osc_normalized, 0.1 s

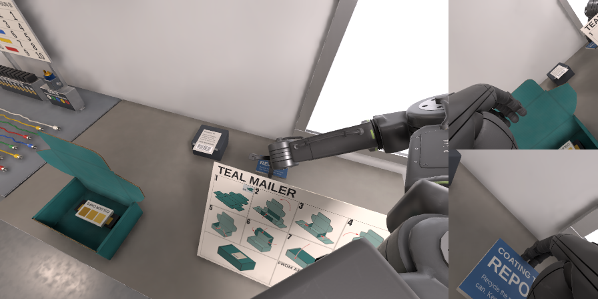R 451 -363 73, 0 0 -100, 74 -67 0, 70, tips 13 -2 105, 20 81 106, 5 81 105, -9 35 47, -18 35 43. L 371 293 343, 18 -19 -97, -69 68 -26, 62, tips 13 -2 105, 18 -76 105, 3 -77 105, -11 -77 102, -23 -78 91. Base. Camera 124 -32 659, 60 -27 -75, -41 -91 0

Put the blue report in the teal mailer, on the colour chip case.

[0.003, 0.001, 0.014, 0.000, 0.000, 0.000, -0.38, 0.000, 0.000, 0.000, 0.000, 0.000, 0.000, 0.000, 0.000, 0.000, 0.000, 0.000, 0.000, 0.000, 0.000, 0.000, 0.000, 0.000, 0.000, 0.000, 0.000, 0.000, -0.54, 0.000, 0.000, 0.000, 0.000, 0.000, 0.000, 0.000, 0.000, 0.000, 0.000, 0.000, 0.000, 0.000, 0.000, 0.000, 0.000, 0.000, 0.000]
